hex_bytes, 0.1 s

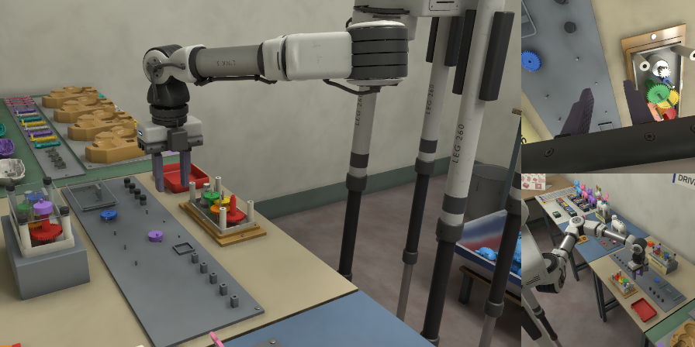R -158 383 888, 0 100 0, 85 0 52, 40. Base. Camera 457, 1 38 93, 100 -3 0

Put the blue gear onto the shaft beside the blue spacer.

86E70F852800800800A2C800800800
